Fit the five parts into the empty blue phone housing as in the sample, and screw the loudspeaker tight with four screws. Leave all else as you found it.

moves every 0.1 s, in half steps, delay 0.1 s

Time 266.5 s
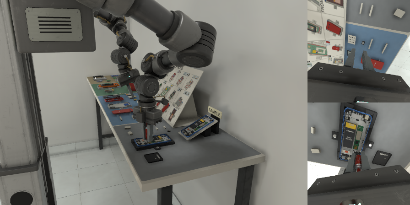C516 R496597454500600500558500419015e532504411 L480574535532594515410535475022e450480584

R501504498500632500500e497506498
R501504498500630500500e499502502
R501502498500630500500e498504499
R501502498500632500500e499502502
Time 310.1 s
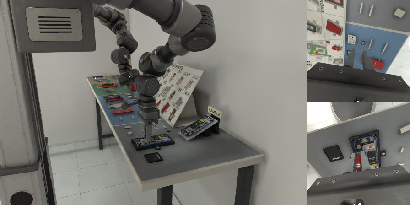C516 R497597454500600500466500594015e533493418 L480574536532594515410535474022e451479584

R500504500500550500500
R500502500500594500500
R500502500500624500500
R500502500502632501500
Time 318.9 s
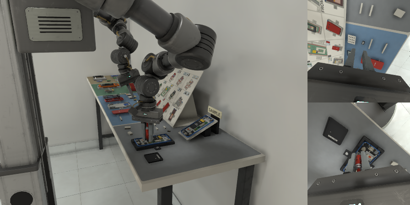C516 R497597454500600500416500555015e531507409 L480574535532594515410535475022e450480584

R501502498500536500500
hold
hold
R500498500
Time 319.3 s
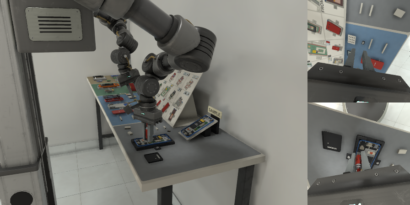C516 R497597454500600500426500567015e531507409 L480574535532594515410535474022e450480584

R500496500500492500500
R500496500500450500500e506480513
R498496499500404500500
R500498500500376500500
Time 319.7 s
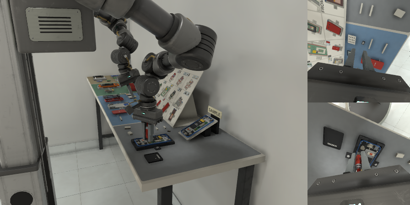C516 R497597454500600500409500542015e532504411 L480574535532594515410535475022e451480584

R500498500500370500500e507462523
R500500500500368500500
R500500500500368500500
R501500498498368499500e502482513
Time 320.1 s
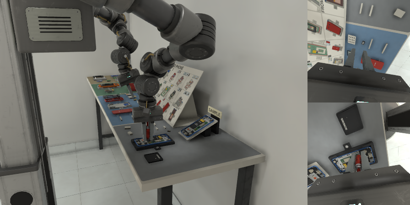C516 R497597454500600500410500456015e533498415 L480574535532594515410535475022e450480584

R500498500500368500500e500496504
R500498500500370500500e499498502
R500500500500370500500e498504499
R500500500500368500500e498504499
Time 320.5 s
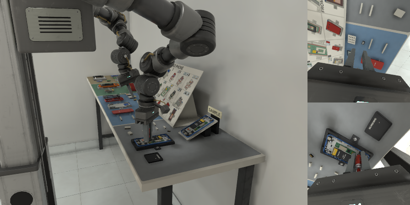C516 R497596454500600500478500403015e533497416 L480574535532594515410535475022e450479584

R500500500500368500500e498506499
R502500501500368500500e501500498
R500500500500368500500e501496503
R500500500500368500500e500500500
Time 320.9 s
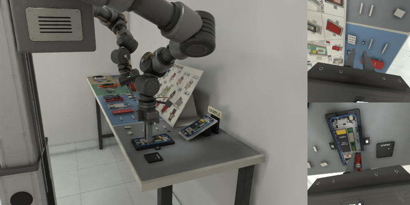C516 R497597454500600500562500422015e533497416 L480574535532594515410535474022e450480584

R500498500500368500500e499498502
R500500500500368500500e500500500
R498500499500378500500e499500502
R498500499500420500500
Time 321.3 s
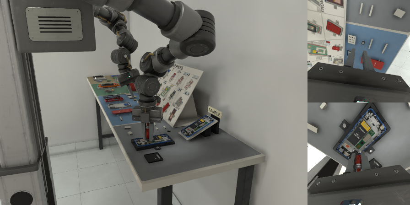C516 R497597454500600500600500498015e533497416 L480574535532594515410535475022e450480584

R500500500500466500500
R500502500e499510494
R500504500500510500500e498520487
R501504498500550500500
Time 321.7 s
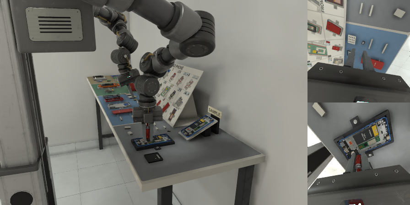C516 R497597454500600500599500511015e533498415 L480574536532594515410535474022e450480584

R501502498500594500500e498522485
R499502497500622500500
R500502500501628498500
R498502499500630500500e496516491
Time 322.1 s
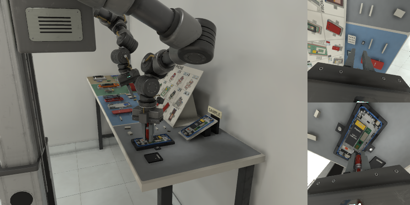C516 R497597454500600500582500442015e532504411 L480574535532594515410535475022e450480584

R500502500500630500500e498508496
R500502500500630500500e500498500
R500502500500632500500e498502499
R500502500500632500500e500500500
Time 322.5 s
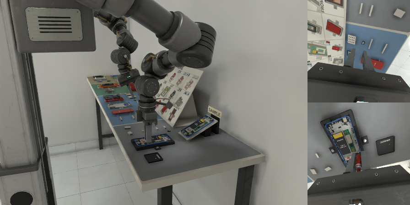C516 R497597454500600500506500400015e532504411 L480574535532594515410535475022e450479584

R501502498500630500500e499506497
R501502498500630500500e501502498
R499502497501630498500e500500500
R498502499501632498500e498502499
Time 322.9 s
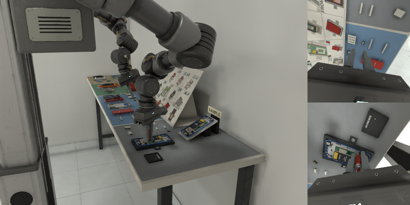C516 R497597454500600500426500432015e532505411 L480574535532594515410535475022e450480584

R498502499500632500500e500498500
R500502500502632501500e501502498
R500502500502632501500e502498501
R500502500500630500500
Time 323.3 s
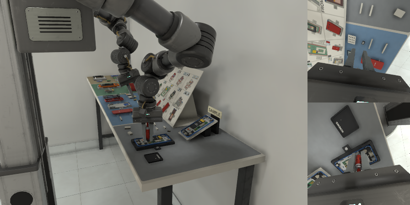C516 R497597454500600500401500515015e532505411 L480574535532594515410535475022e450480584

R500502500500622500500e494520487
R500502500500580500500
R500502500502536501500
hold
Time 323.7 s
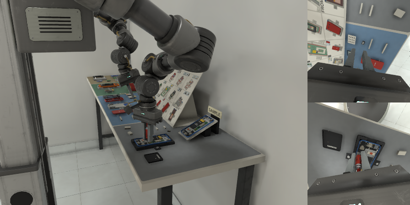C516 R497597454500600500426500567015e531508409 L480574535532594515410535475022e450480584

hold
R498498499
R498496499500490500500
R500496500500448500500
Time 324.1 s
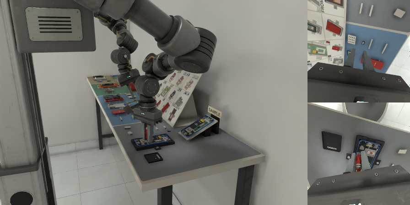C516 R496597454500600500425500567015e531508409 L480574535532594515410535474022e450480584

R500496500500404500500e507470519
R500498500500378500500
R501498498498370499500
R501500498498368499500e506464525
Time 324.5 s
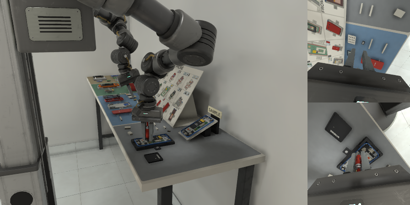C516 R497597454500600500400500499015e533502412 L480574535532594515410535475022e450480584

R500500500500368500500
R500500500500370500500e503478514
R500498500500368500500e501490506
R500498500500368500500e499500502
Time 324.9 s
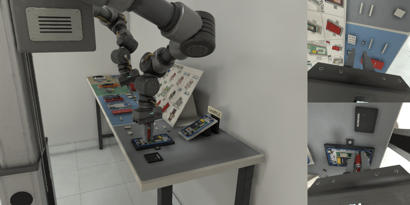C516 R497597454500600500438500422015e533497416 L480574536532594515410535474022e450480584

R500500500500368500500e500502500
R502500501500368500500e499500502
R502500501500368500500e500500500
R500498500500368500500e498498503
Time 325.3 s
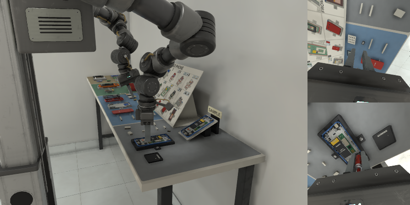C516 R497596454500600500522500403015e533497416 L480574535532594515410535475022e450480584

R498500499500368500500e500500500
R500500500500368500500e499500502
R500500500500370500500e500500500
R500500500500370500500e499504497
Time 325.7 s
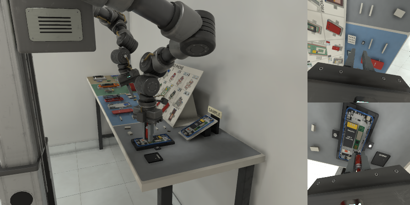C516 R497597454500600500590500456015e533497416 L480574535532594515410535475022e450480584

R500500500500376500500
R498500499500418500500
hold
R498502499
